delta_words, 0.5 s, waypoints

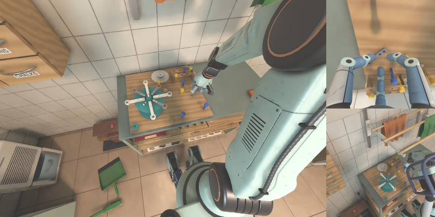R 204 535 443, -12 98 15, -96 -16 24, 34, tips 0 -25 146, 22 12 146, -22 12 147. Base. Camera 596, 0 87 50, 100 0 0

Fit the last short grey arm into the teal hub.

R right 18 down 11 away 47 tipnear 10 cw 38 tipright 3t500499500i500500500m499501500 B500500500
